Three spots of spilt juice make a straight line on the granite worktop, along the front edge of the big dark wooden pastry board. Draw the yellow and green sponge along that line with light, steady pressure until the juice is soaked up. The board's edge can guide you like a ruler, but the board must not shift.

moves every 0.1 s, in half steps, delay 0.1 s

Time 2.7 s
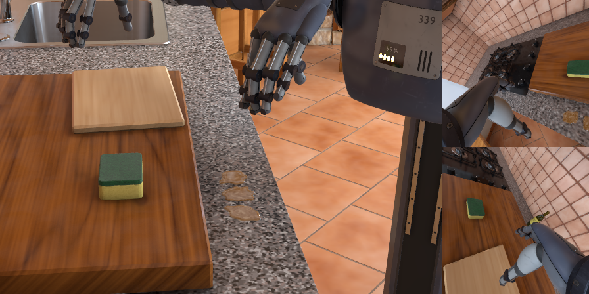C524 R450587562500600500437500422096t515488623i521606624m504606625r487607622l472604602e477584646 L518581479500600500563500578096t515512623i521394624m504394625r487393622l472396602e601549456

hold
L492504505500504500500
L477512512500510500500
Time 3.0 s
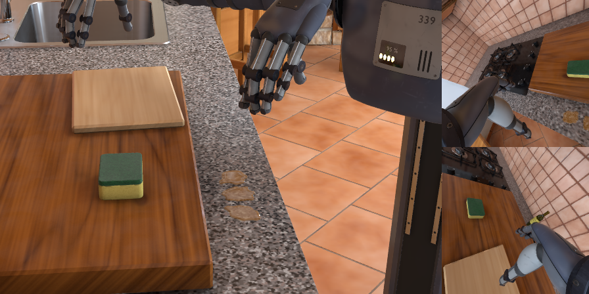C524 R450587562500600500437500422096t515488623i521606624m504606625r487607622l472604602e477584646 L517581479500600500563500578096t515512623i521394624m504394625r487393622l472396602e601549456

R500500500 L454522523500518500500
L431530531500528500500
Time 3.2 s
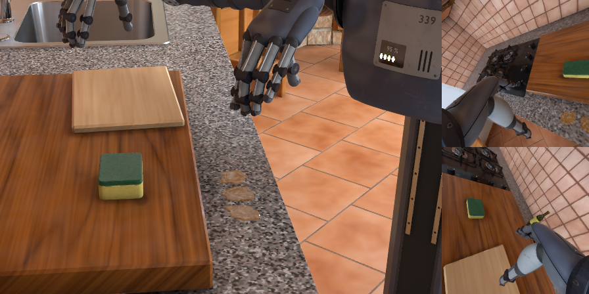C524 R450587562500600500437500422096t515488623i521606624m504606625r487607622l472604602e477584646 L514582481500600500567500574096t515512623i521394624m504394625r487393622l472396602e599550457

L419536540500534500500
L415540541500534502500
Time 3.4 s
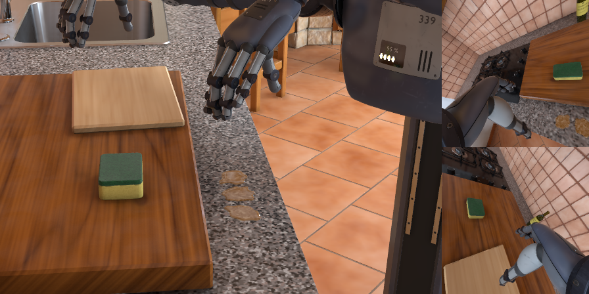C524 R450587562500600500437500422096t515488623i521606624m504606625r487607622l472604602e477584646 L506586485501600500575499566096t515512623i521394624m504394625r487393622l472396602e594552459

L413540541500536502500e446526530
L415540541500536502500e445524534
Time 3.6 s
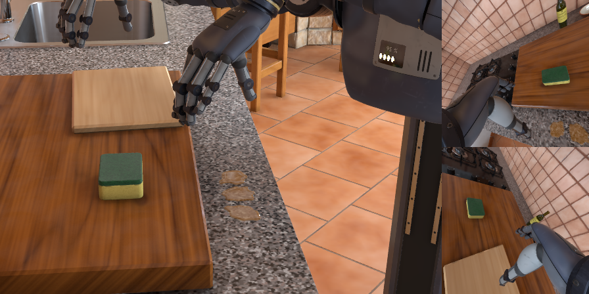C524 R450587562500600500437500422096t515488623i521606624m504606625r487607622l472604602e477584646 L496591490501600500583499555096t515512623i521394624m504394625r487393622l472396602e587556462

L415540541500536502500e445530538
L415540541500536502500e446518544
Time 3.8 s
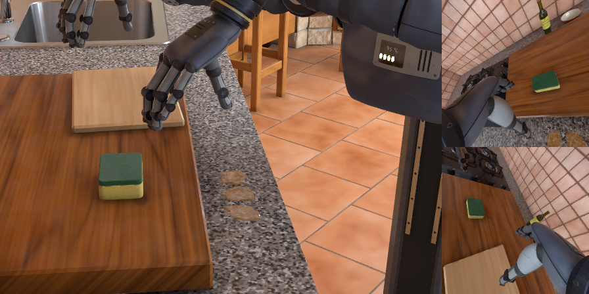C524 R450587562500600500437500422096t515488623i521606624m504606625r487607622l472604602e477584646 L486595494501600500590499543096t515512623i521394624m504394625r487393622l472396602e581558466

L415540541500534502500e446510552
L417536540500534502500e445524556
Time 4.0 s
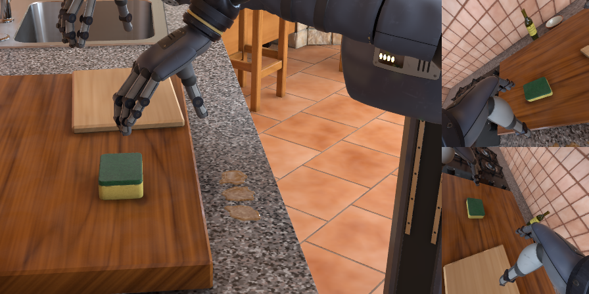C524 R450587562500600500437500422096t515488623i521606624m504606625r487607622l472604602e477584646 L477600499501600500595499530096t515512623i521394624m504394625r487393622l472396602e574560471

L431532535500530502500e452530552
L450522524500520502500
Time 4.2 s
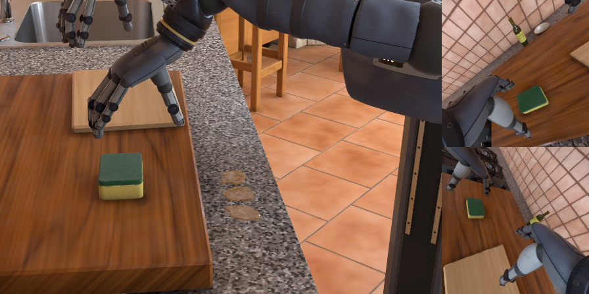C524 R450587562500600500437500422096t515488623i521606624m504606625r487607622l472604602e477584646 L468604503501600500598499518096t515512623i521394624m504394625r487393622l472396602e568563477

L471512512500512502500
hold
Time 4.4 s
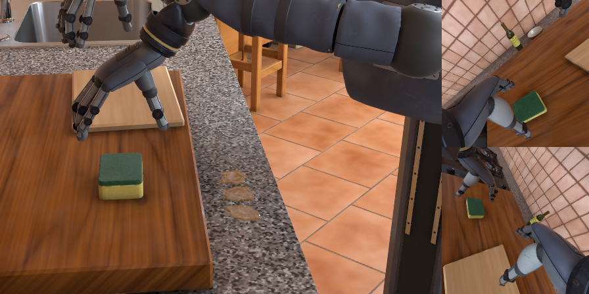C524 R450587562500600500437500422096t515488623i521606624m504606625r487607622l472604602e477584646 L463606506501600500599499511096t515512623i521394624m504394625r487393622l472396602e564565482

L500500500
hold
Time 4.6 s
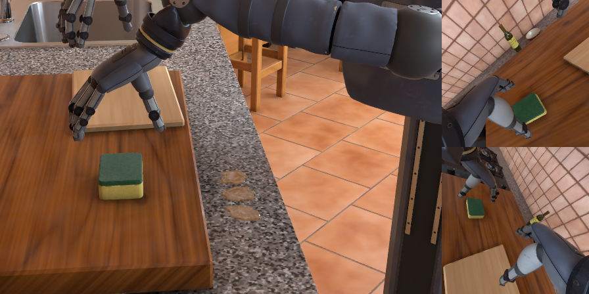C524 R450587562500600500437500422096t515488623i521606624m504606625r487607622l472604602e477584646 L463606506501600500600499510096t515512623i521394624m504394625r487393622l472396602e563566484

hold
L500508500
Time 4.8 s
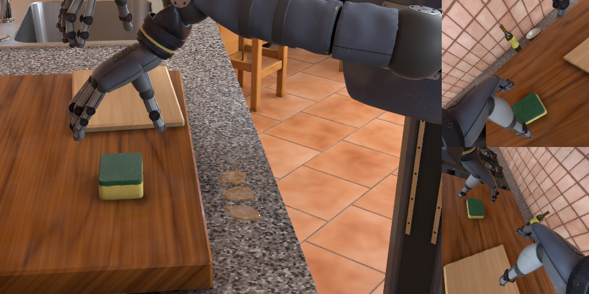C524 R450587562500600500437500422096t515488623i521606624m504606625r487607622l472604602e477584646 L463606506500600500599500510096t515512623i521394624m504394625r487393622l472396602e563566484

L500522500
L500542498
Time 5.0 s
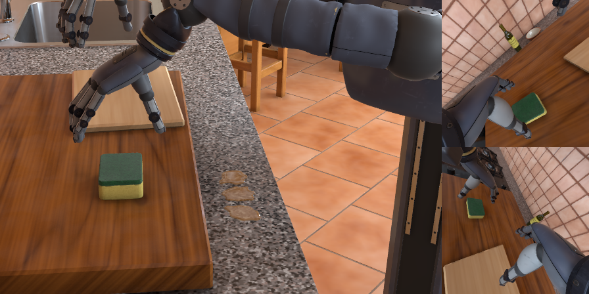C524 R450587562500600500437500422096t515488623i521606624m504606625r487607622l472604602e477584646 L463607506500600500599500510096t515512623i521394624m504394625r487393622l472396602e563566483

L502562500
L502560500500502500500
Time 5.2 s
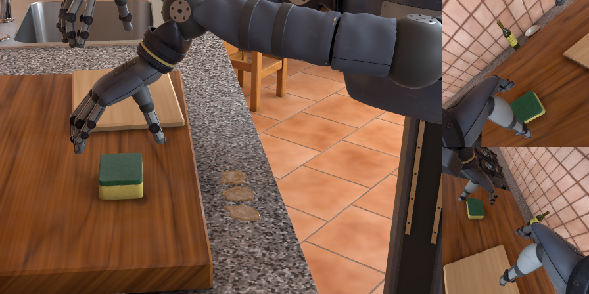C524 R450587562500600500437500422096t515488623i521606624m504606625r487607622l472604602e477584646 L463613506500600500599500510096t515512623i521394624m504394625r487393622l472396602e563569483

L500546500
L500526500
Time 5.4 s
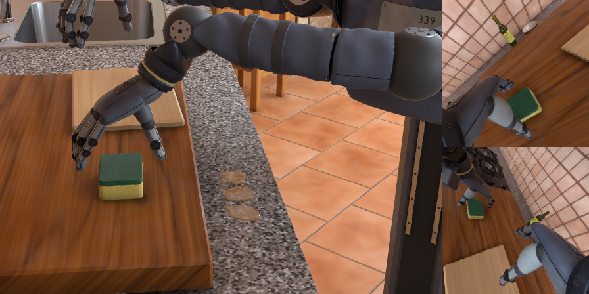C524 R450587562500600500437500422096t515488623i521606624m504606625r487607622l472604602e477584646 L463619506501600500600500509096t515512623i521394624m504394625r487393622l472396602e563573482

hold
hold
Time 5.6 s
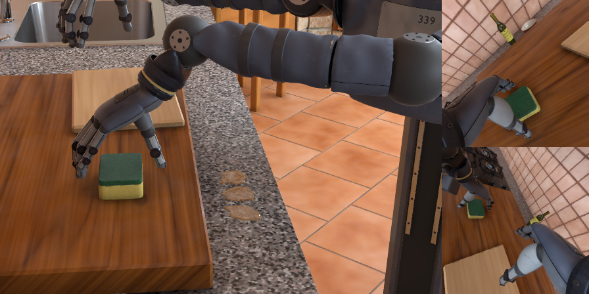C524 R450587562500600500437500422096t515488623i521606624m504606625r487607622l472604602e477584646 L463622506500600500600500509096t515512623i521394624m504394625r487393622l472396602e563575482

L502500498t500499500i500501500m500501500r500501500
L500506498t500491501i500509501m500509500r500509500l500507504
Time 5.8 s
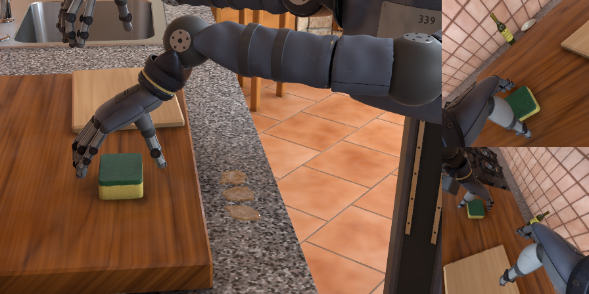C524 R450587562500600500437500422096t515488623i521606624m504606625r487607622l472604602e477584646 L463622506500600500600500509096t515512623i521394624m504394625r487393622l472396602e563575482

L500510500t500488501i500513501m500512500r500512500l500509505
L500508500t500485501i500514501m500512500r500512500l501509504
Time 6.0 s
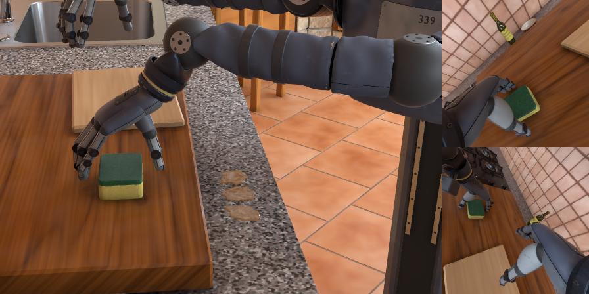C524 R450587562500600500437500422096t515488623i521606624m504606625r487607622l472604602e477584646 L463622506500600500600500509091t515506624i521401625m504399625r488399622l472399604e563575482

Lt500487500i500512500m500512500r500512500l501510504
Lt500488500i500511500m500512500r500512500l500508502
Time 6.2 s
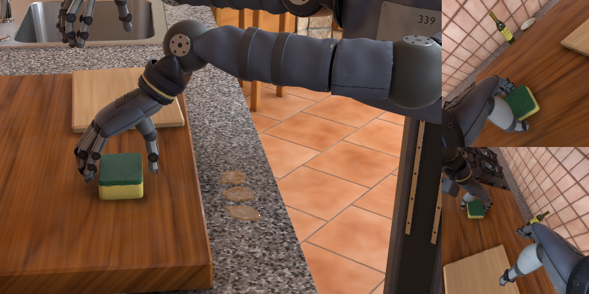C524 R450587562500600500437500422096t515488623i521606624m504606625r487607622l472604602e477584646 L463623506500600500600500509074t515497625i521410626m504407625r488407622l472406607e563576482

Lt500489500i500511500m500512500r500512500l500509502
Lt500495500i500505500m500505500r500505500
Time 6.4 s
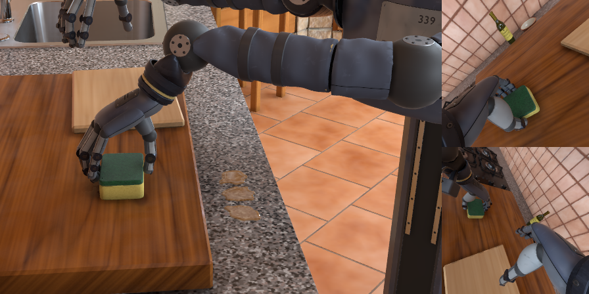C524 R450587562500600500437500422096t515488623i521606624m504606625r487607622l472604602e477584646 L463623506500600500600500509061t515491624i521416626m504415625r488415622l473412609e563576482

Lt500496500i500505500m500505500r500505500l500505500
Lm500504500
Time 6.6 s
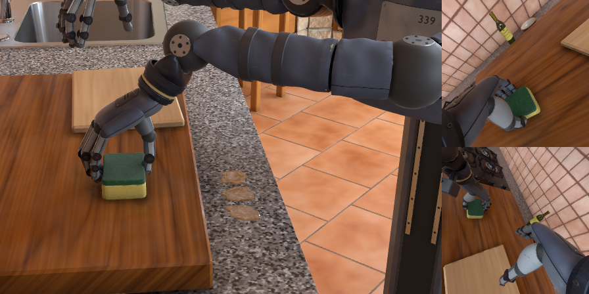C524 R450587562500600500437500422096t515488623i521606624m504606625r487607622l472604602e477584646 L463623506500600500600500509056t515490625i521419626m504418625r488418622l473416610e563576482

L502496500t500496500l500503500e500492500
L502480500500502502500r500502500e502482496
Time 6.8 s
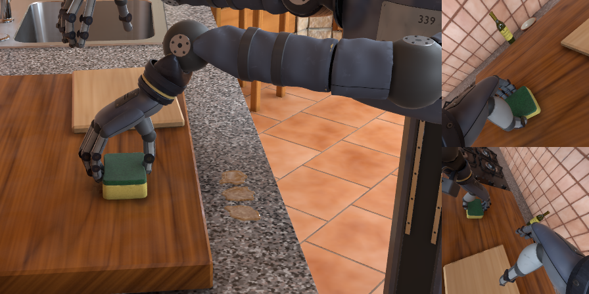C524 R450587562500600500437500422096t515488623i521606624m504606625r487607622l472604602e477584646 L463623506500600500600500509055t515490625i521420626m504420626r488420622l473418609e563576482

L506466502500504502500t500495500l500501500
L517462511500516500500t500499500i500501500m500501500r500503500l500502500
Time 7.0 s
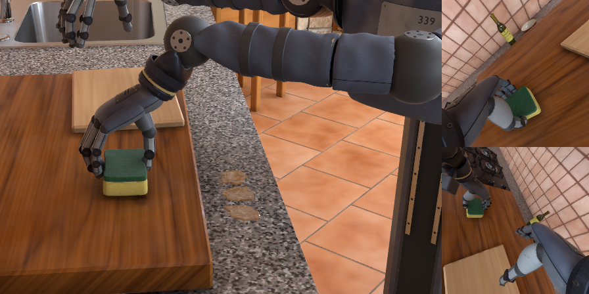C524 R450587562500600500437500422096t515488623i521606624m504606625r487607622l472604602e477584646 L463620506500600499600500508054t516490625i521420626m504421626r488421622l473419610e563574482

L529470518500530500500t500492499i500504499m500503499r500506500l500505500
L536484521502536500500t500485499i500508499m500504499
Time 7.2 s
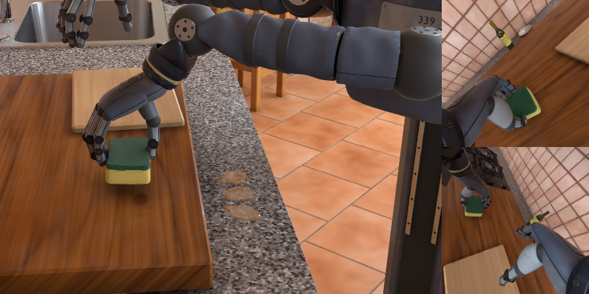C524 R450587562500600500437500422096t515488623i521606624m504606625r487607622l472604602e477584646 L465616507500600499600500500055t516490625i521420626m504421626r487422622l472421609e565572480

L537494519502538498500t500481498i500510499m500506499
L536500521500538498500t500482498i500510499m500506499r500504500l500503500e520494477
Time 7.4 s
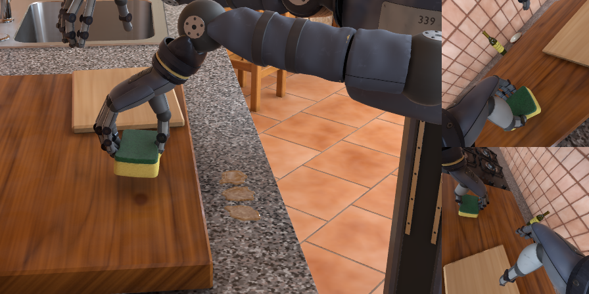C524 R450587562500600500437500422096t515488623i521606624m504606625r487607622l472604602e477584646 L469615510500600500599500486047t516485624i521423625m504423625r487424622l472424610e567573477

L536500523500536500500t500487498m500506499r500506500l500504500e520490477
L536498523500536500500t500492499m500505500r500507500l500505500e520502479
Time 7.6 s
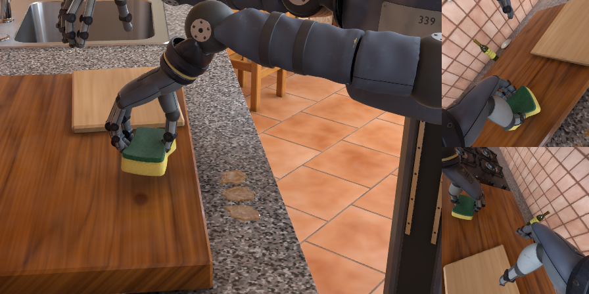C524 R450587562500600500437500422096t515488623i521606624m504606625r487607622l472604602e477584646 L473615512500600499596500472040t516480624i521426625m504425625r487425622l472426610e569572474

L536500523502538500500t499495499i500505499r500506499l500504500e513510485
L536500521500538498500t499496500i500504500r500505499l500503500e511500489
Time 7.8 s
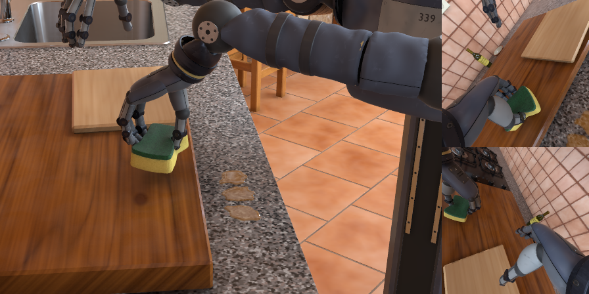C524 R450587562500600500437500422096t515488623i521606624m504606625r487607622l472604602e477585645 L477615515500600500591500458039t517481624i521427625m504427625r487429622l472429610e571572472

L537500519500536498500t499497500i500503500r500505499l500502500e511498489
L536500523500536500500e509504491
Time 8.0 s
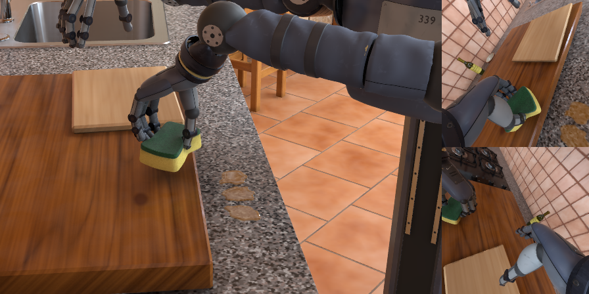C524 R450587562500600500437500422096t515488623i521606624m504606625r487607622l472604602e477585646 L481615517500600499584500446041t516483625i521427625m504428625r487430622l472430610e573573471

L538500523500538500500t499495499e511504491
L536498521500538500500t499495499i500502500e509504493
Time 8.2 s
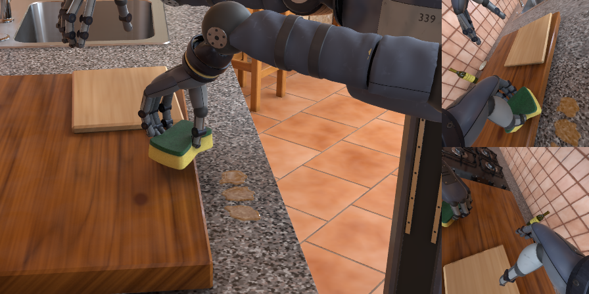C524 R450587562500600500437500422096t515488623i521606624m504606625r487607622l472604602e477585645 L485615520499600499575500434042t516485625i521427625m504428625r487431622l472431610e574573469

L536500521502536498500t499495499e504508496
L536502523502536498500m500501500
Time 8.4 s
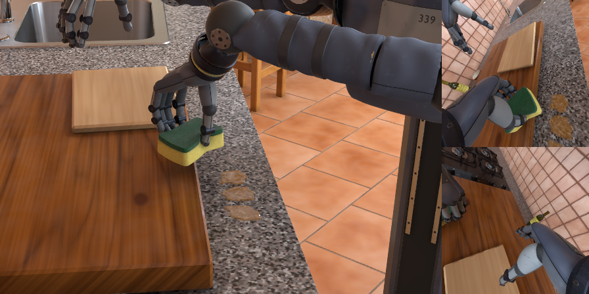C524 R450587562500600500437500422096t515488623i521606624m504606625r487607622l472604602e477584646 L489615522499600500565500424044t516486625i521426626m504428625r487431622l472431610e575573469

L536500523500536500500e498506502
L536498521500538500500t499494500e498502502
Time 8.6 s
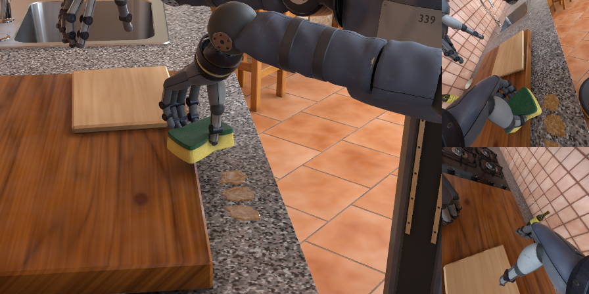C524 R450587562500600500437500422096t515488623i521606624m504606625r487607622l472604602e477585646 L493615525500600500554500416045t516487625i521426626m504428625r487431622l472431610e575575468

L536500521500538498500e498506504
L536500523500536498500t499494500e498504504
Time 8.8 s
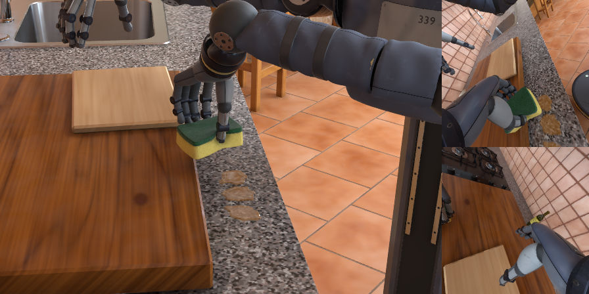C524 R450587562500600500437500422096t515488623i521606624m504606625r487607622l472604602e477584646 L498615527499600500541500409045t516487625i521426626m504428626r487431622l472431610e575575468

L536500523500536500500e494488506
L536504525500538500500e491490507
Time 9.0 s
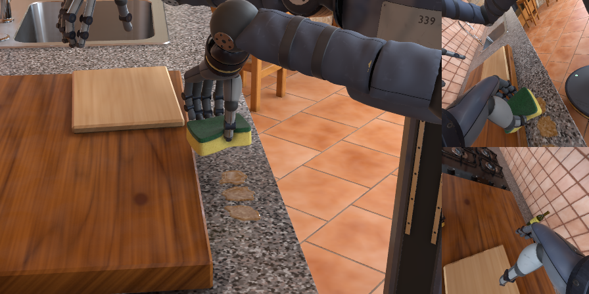C524 R450587562500600500437500422096t515488623i521606624m504606625r487607622l472604602e477584646 L502615529500600500527500404046t516487625i521426626m504428626r487431622l472431610e574575469

L534514531500536500500
L523540546500526498500
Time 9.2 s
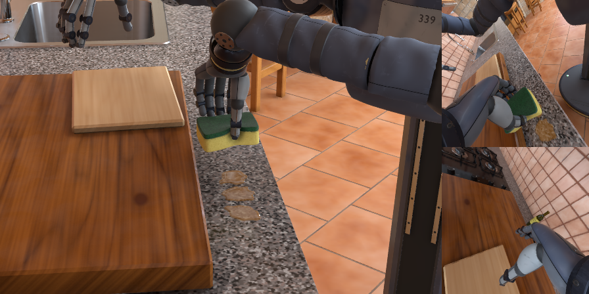C524 R450587562500600500437500422096t515488623i521606624m504606625r487607622l472604602e477584646 L505616532499600500513500401046t516488625i521426626m504428626r487431622l472431610e574574469

L507564559500514498500
L497572560500506500500
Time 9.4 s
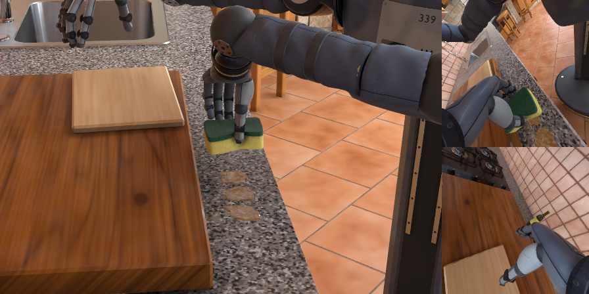C524 R450587562500600500437500422096t515488623i521606624m504606625r487607622l472604602e477585646 L507621538500600500504500400046t516488625i521426626m504428626r487431622l472431610e572577471

L492566552
L496550530500500500500
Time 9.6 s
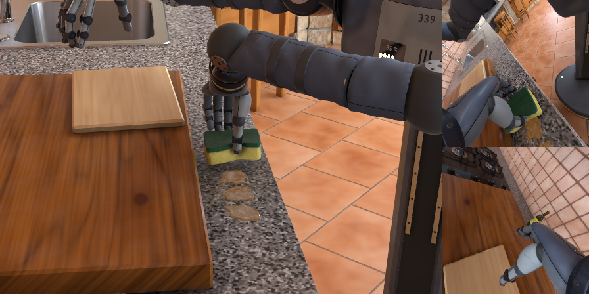C524 R450587562500600500437500422096t515488623i521606624m504606625r487607622l472604602e477584646 L507629545500600500503500400046t516488625i521426626m504428626r487431622l472431610e569581475

L499532510
L500516502
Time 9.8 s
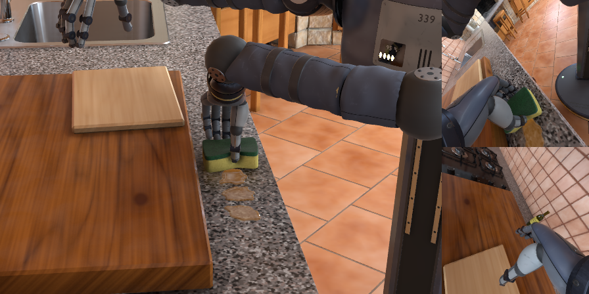C524 R450587562500600500437500422096t515488623i521606624m504606625r487607622l472604602e477584646 L506634547500600500503500400046t516488625i521426626m504428626r487431622l472431610e568585477

hold
hold
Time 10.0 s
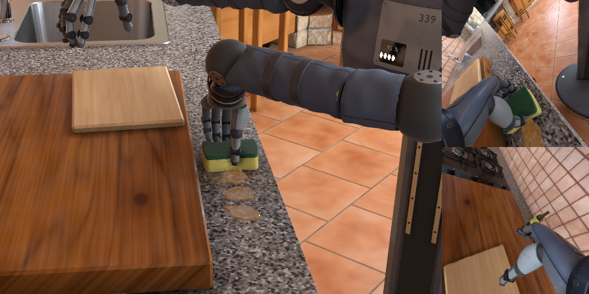C524 R450587562500600500437500422096t515488623i521606624m504606625r487607622l472604602e477584646 L506635547500600500503500400046t516488625i521426626m504428625r487431622l472431610e568586477

hold
L503502486
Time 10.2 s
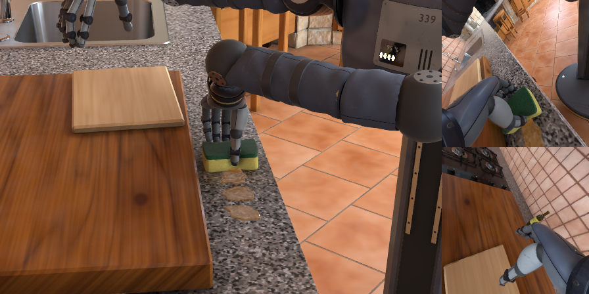C524 R450587562500600500437500422096t515488623i521606624m504606625r487607622l472604602e477585646 L506635547500600500503500400046t516488625i521426626m504428625r487431622l472431610e568586478

L504502474
L505502464
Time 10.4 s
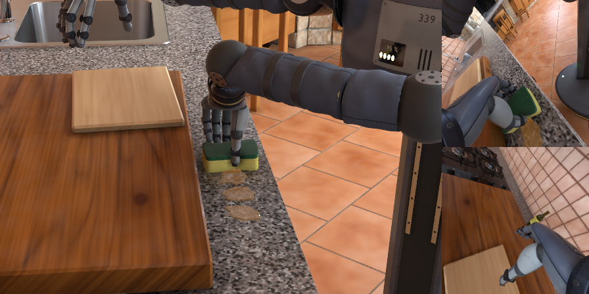C524 R450587562500600500437500422096t515488623i521606624m504606625r487607622l472604602e477585646 L507635546500600500503500400046t516487625i521426626m504428626r487431622l472431610e568586477

L503502456
L504502452
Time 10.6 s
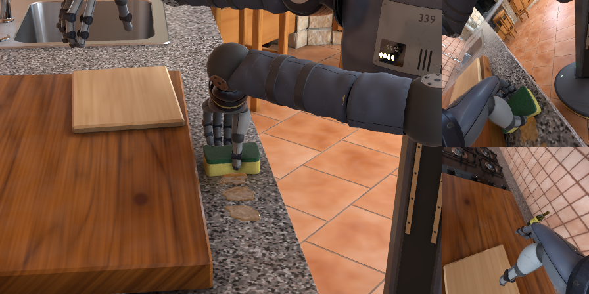C524 R450587562500600500437500422096t515488623i521606624m504606625r487607622l472604602e477585646 L507635542500600500503500400046t516487625i521426626m504428626r487431622l472431610e569586475

L506502452
L506502454
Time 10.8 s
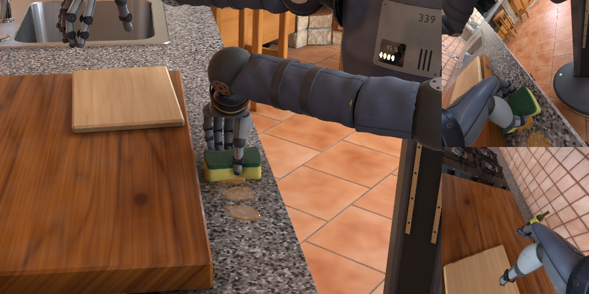C524 R450587562500600500437500422096t515488623i521606624m504606625r487607622l472604602e477585646 L507635537500600500503500400046t516487625i521426626m504428626r487431622l472431610e571587473

L506502454
L506502454
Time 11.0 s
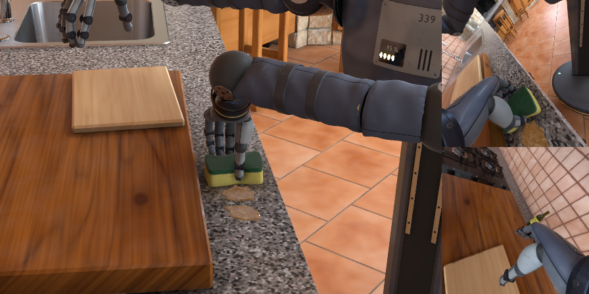C524 R450587562500600500437500422096t515488623i521606624m504606625r487607622l472604602e477585646 L508635533500600500503500400046t516487625i521426626m504428626r487431622l472431610e573587471

L504502454
L504502454
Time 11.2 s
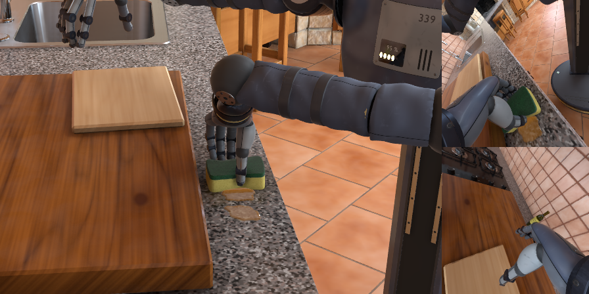C524 R450587562500600500437500422096t515488623i521606624m504606625r487607622l472604602e477585646 L508635528500600500503500400046t516487625i521426626m504428626r487431622l472431610e575587469

L506502452e515492483
L506502452e517494483
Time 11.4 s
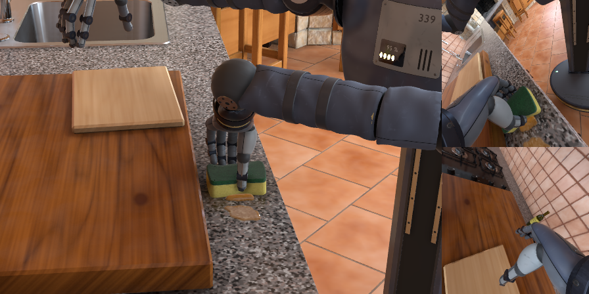C524 R450587562500600500437500422096t515488623i521606624m504606625r487607622l472604602e477585646 L509635523500600500503500400046t516487625i521426626m504428626r487431622l472431610e577588468

L506502452e517500485
L506502454
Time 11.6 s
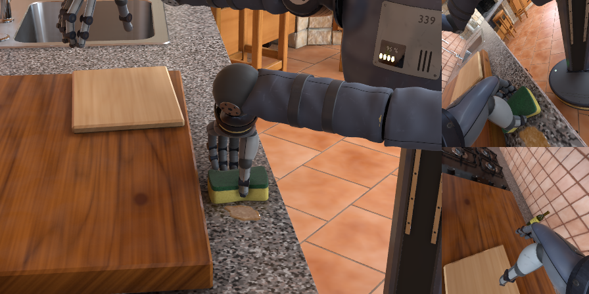C524 R450587562500600500437500422096t515488623i521606624m504606625r487607622l472604602e477584646 L509635519500600500503500400046t516487625i521426626m504428626r487431622l472431610e579587466

L504502454
L504502454
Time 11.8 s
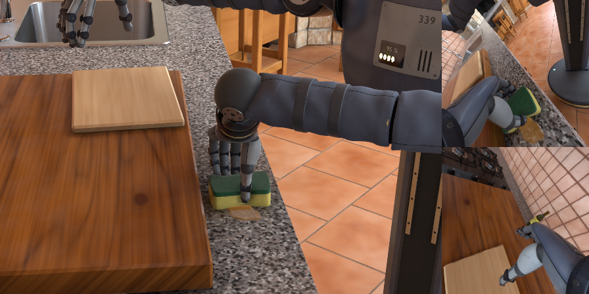C524 R450587562500600500437500422096t515488623i521606624m504606625r487607622l472604602e477584646 L510635514500600500503500400046t516487625i521426626m504428626r487431622l472431610e580587464

L506502454
L506502452
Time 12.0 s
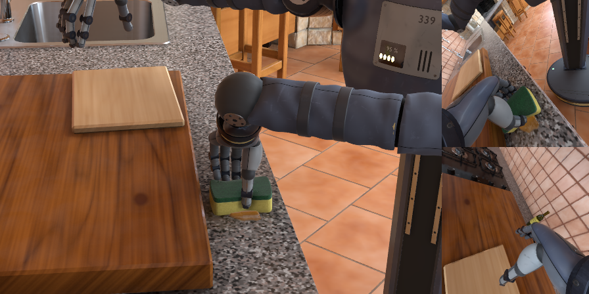C524 R450587562500600500437500422096t515488623i521606624m504606625r487607622l472604602e477584646 L510635510500600500503500400046t516487625i521426626m504428626r487431622l472431610e582587463

L506502452
L506502454
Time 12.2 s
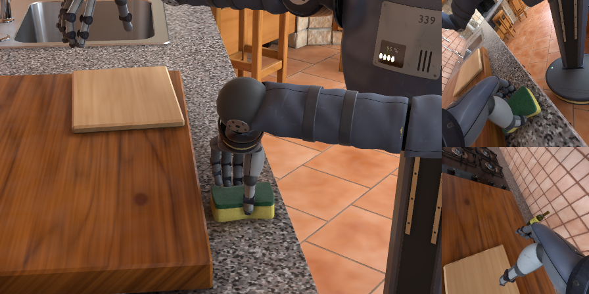C524 R450587562500600500437500422096t515488623i521606624m504606625r487607622l472604602e477584646 L511635505500600500503500400046t516487625i521426626m504428626r487431622l472431610e583587462

L504502454
L504502454
